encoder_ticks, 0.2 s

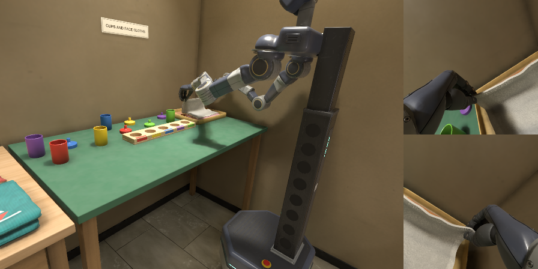R joints 10 45 -7 66 11 -54 -4, 727 -239 137, 34 4 -94, 94 0 35, 0, tips 17 39 125, 22 55 127, 3 49 126, -12 46 122, -28 49 110. L joints 1 64 -62 55 8 -56 59, 723 -16 137, 34 -4 -94, -94 0 -35, 0, tips 15 -42 126, 22 -56 127, 4 -51 127, -12 -47 122, -28 -49 109. Torso joints 576. Base. Camera -309 1093 417, 58 -74 -33, -77 -63 7
2166,2555,1969,2804,2179,1438,1998,0,17,39,125,22,55,127,3,49,126,-12,46,122,-28,49,110,2058,2774,1338,2671,2143,1414,2717,0,15,-42,126,22,-56,127,4,-51,127,-12,-47,122,-28,-49,109,576,0,0,2048

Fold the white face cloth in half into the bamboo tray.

2168,2543,1969,2810,2179,1443,1996,0,16,55,120,20,44,123,4,43,123,-12,46,122,-28,49,110,2060,2765,1336,2676,2135,1415,2723,0,16,-57,120,20,-44,123,5,-43,123,-12,-47,122,-28,-49,109,576,0,0,2048
